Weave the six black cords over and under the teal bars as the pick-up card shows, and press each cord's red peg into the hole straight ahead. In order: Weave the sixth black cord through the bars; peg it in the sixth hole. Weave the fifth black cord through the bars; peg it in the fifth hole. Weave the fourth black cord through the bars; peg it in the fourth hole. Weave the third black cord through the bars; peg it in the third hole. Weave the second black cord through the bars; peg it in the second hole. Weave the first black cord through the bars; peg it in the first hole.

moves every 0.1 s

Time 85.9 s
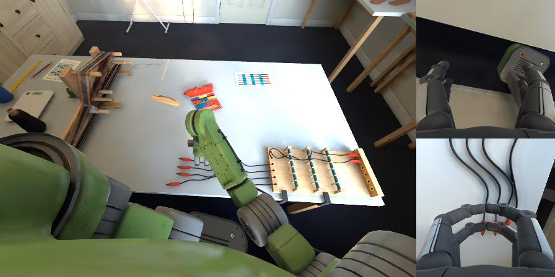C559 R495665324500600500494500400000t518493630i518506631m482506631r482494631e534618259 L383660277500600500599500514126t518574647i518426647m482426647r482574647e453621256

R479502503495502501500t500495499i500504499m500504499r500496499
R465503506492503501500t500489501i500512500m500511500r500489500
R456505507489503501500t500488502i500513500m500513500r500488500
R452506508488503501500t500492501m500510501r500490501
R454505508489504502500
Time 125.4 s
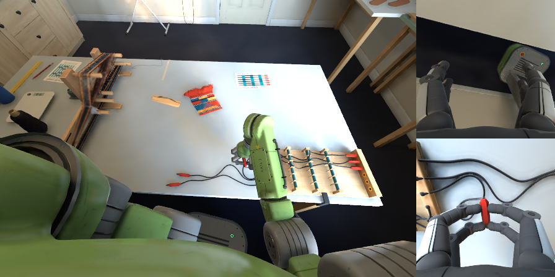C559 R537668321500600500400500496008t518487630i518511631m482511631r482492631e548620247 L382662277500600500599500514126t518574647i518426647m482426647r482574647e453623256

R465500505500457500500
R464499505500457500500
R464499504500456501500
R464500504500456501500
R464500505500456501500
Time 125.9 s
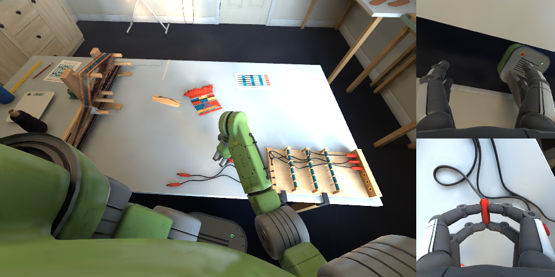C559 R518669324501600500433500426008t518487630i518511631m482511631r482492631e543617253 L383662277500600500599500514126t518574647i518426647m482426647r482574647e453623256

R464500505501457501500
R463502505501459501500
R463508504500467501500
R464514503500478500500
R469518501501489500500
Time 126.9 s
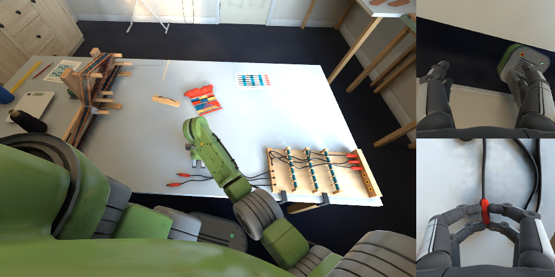C559 R491681328500600500494500400008t518487630i518511631m482511631r482493631e532618262 L383662277500600500599500514126t518574647i518426647m482426647r482574647e453623256

Rt500501499i500498499m500498499r500502499
Rt500499500i500501500m500501500r500499500
Rt500499500r500499500
Rt500498500i500502500m500502500r500498500
Rt500497500i500503500m500503500r500497500
Rt500494500i500506500m500507500r500492500
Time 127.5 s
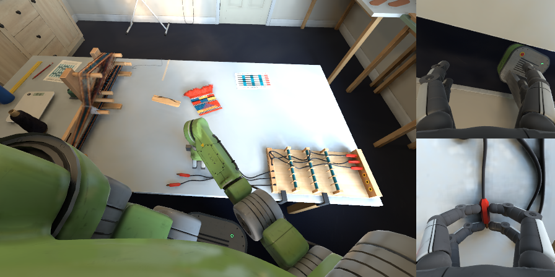C559 R491682328500600500494500400012t518485631i518513631m482512631r482490631e532619262 L383662277500600500599500514126t518574647i518426647m482426647r482574647e453623256

Ri500507500m500507500r500490500
Rt500497500r500492499
hold
hold
Rt500501500
R500498499m500500499
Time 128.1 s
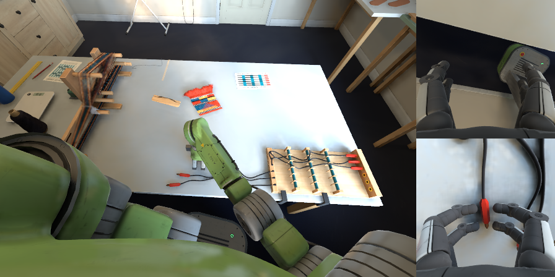C559 R491682328500600500494500400023t518480631i518520631m482519631r482481631e532619262 L383662277500600500599500514126t518574647i518426647m482426647r482574647e453623256

R500492499
R498485499500499500500
R492483499500498500500
R485484499500496500500
R481486499500495500500
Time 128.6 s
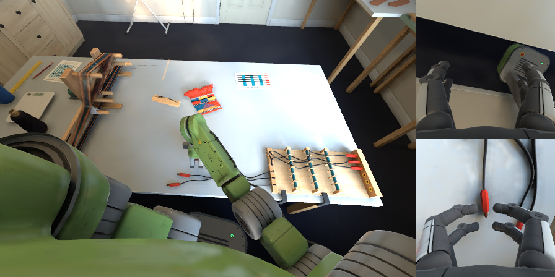C559 R488676328500600500497500400023t518481631i518520631m482519630r482481631e530616263 L383662277500600500599500514126t518574647i518426647m482426647r482574647e453623256

R481488498500496500500
R488492498500498500500
R495496499
R500499499
R501499499
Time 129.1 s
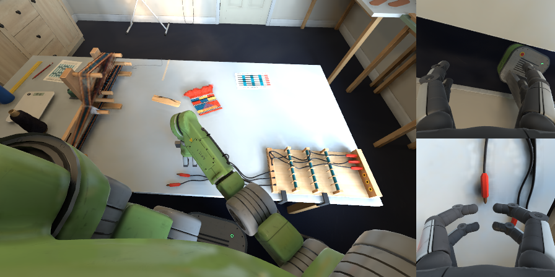C559 R482672327500600500500500400023t518481631i518520631m482519630r482481631e527614265 L383662277500600500599500514126t518574647i518426647m482426647r482574647e453623256

hold
hold
R501510499500499500500
R501520499
R501521499
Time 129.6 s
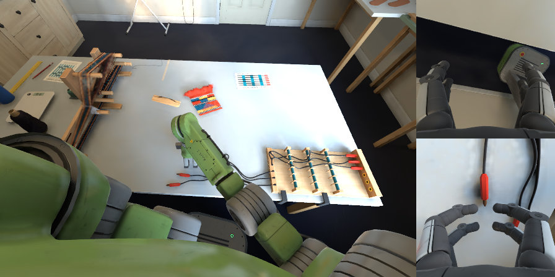C559 R482677327500600500501500400023t518481631i518520631m482519630r482481631e527615265 L383662277500600500599500514126t518574647i518426647m482426647r482574647e453623256

R501515500
R501512499
R501510499
R500505499500499501500
R500501499
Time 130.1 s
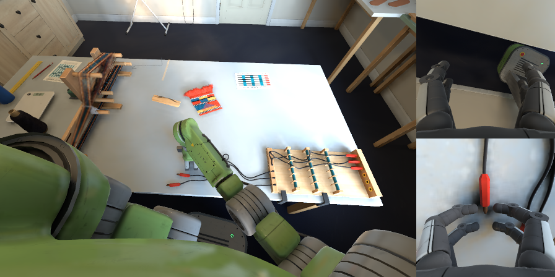C559 R482683327500600500502500400023t518481631i518520631m482519630r482481631e527618265 L383662277500600500599500514126t518574647i518426647m482426647r482574647e453623256

hold
Rt500503500i500497499m500498500r500503500
Rt500505500i500494499m500495500r500505500
hold
Rt500503500i500495500m500495500r500505500
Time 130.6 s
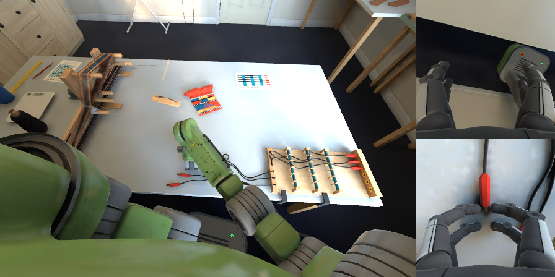C559 R482683327500600500502500400013t518485631i518515630m482515630r482485631e527618265 L383662277500600500599500514126t518574647i518426647m482426647r482574647e453623256

Rt500503500i500495500m500495500r500505500
Ri500495500m500495500r500505500
Rt500503500i500495500m500495500r500505500
Rt500504500i500495500m500495500r500505500
Rt500499500i500501500m500495500r500505500
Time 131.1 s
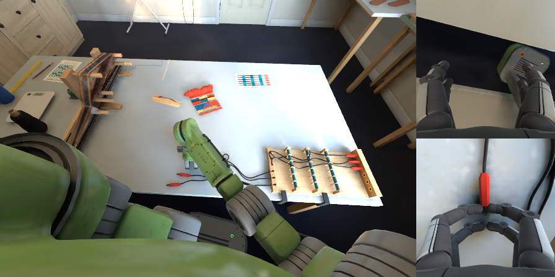C559 R482683327500600500502500400004t518489631i518509631m482508630r482492631e527618265 L383662277500600500599500514126t518574647i518426647m482426647r482574647e453623256

Ri500501500m500495500r500505500
Rt500502498i500496498m500498498r500502498
Rt500505497i500493496m500496496r500504496
Rt500505498i500493497r500504496
Rt500503499i500495498m500497498r500503498
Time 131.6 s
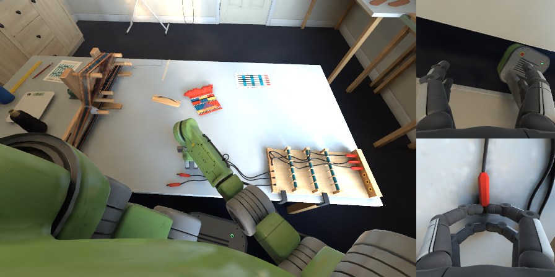C559 R482683327500600500502500400003t518489630i518508630m482506629r482494629e527618265 L383662277500600500599500514126t518574647i518426647m482426647r482574647e453623256

Rt500502500i500497499m500499500r500502500
hold
Rt500502499
R501498499r500502499
R501492499
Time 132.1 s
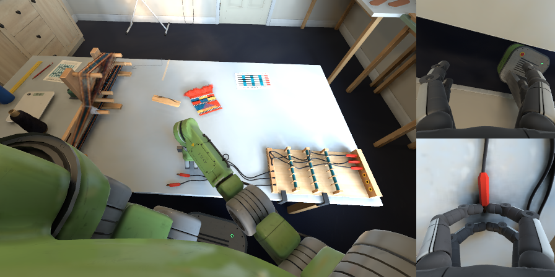C559 R482682327500600500502500400003t518489630i518508630m482507630r482494630e527618265 L383662277500600500599500514126t518574647i518426647m482426647r482574647e453623256

R501485499
R501476499
R503472499
R509474498
R517481495500501499500t500503498i500496498m500497498r500503498
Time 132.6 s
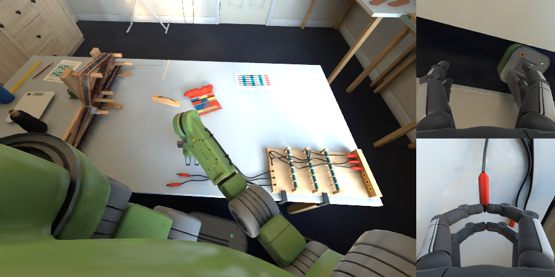C559 R485671327499600500502500400002t518489630i518508630m482507630r482494630e529614264 L383662277500600500599500514126t518574647i518426647m482426647r482574647e453623256

R529487492i500495498m500496498r500504498
R540491490500502500500
R549495488500502500500t500504498i500494497m500495498r500505497
R554498487500502500500i500493496m500495497
R556499486499502499500
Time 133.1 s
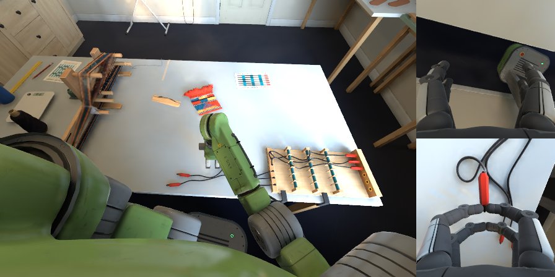C559 R508667321499600501498501400002t518490630i518508631m482506630r482494630e540615253 L383662277500600500599500514126t518574647i518426647m482426647r482574647e453623256

R555499486499502499500
R555499487500502499500
R556500487500502499500e515507477
R556500488500502499500
R555500490
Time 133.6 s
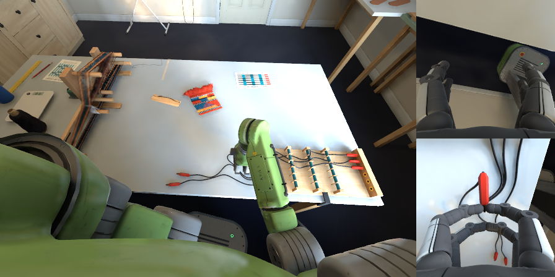C559 R536666315499600501495501400002t518489630i518508631m482506629r482494630e549616241 L383661277500600500599500514126t518574647i518426647m482426647r482574647e452622256

R555500493499501499500e506501490
R556501495e504502495
R557501496e504500498
R557500496
R556500496500500500500
